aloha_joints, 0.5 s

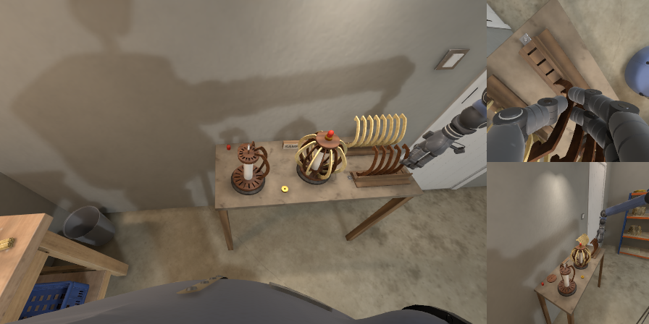R joints 98 65 -120 82 -62 16 -44, 754 -628 169, 4 19 -98, -89 46 5, 0, tips 0 -12 176, 15 10 178, -15 11 178. Torso joints 863. Base. Head 8 53. Camera 130 0 871, 60 9 -80, 14 -99 -1
[1.707, 1.135, -2.100, 1.435, -1.076, 0.271, -0.763, 0.00, 0.000, -0.012, 0.176, 0.015, 0.010, 0.178, -0.015, 0.011, 0.178, 0.863, 0.000, 0.000, 0.000, 0.136, 0.921]

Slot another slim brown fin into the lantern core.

[1.766, 1.138, -2.138, 1.451, -1.091, 0.286, -0.754, 0.00, 0.000, 0.019, 0.159, 0.015, -0.015, 0.165, -0.015, -0.014, 0.166, 0.853, 0.000, 0.000, -0.001, 0.137, 0.921]
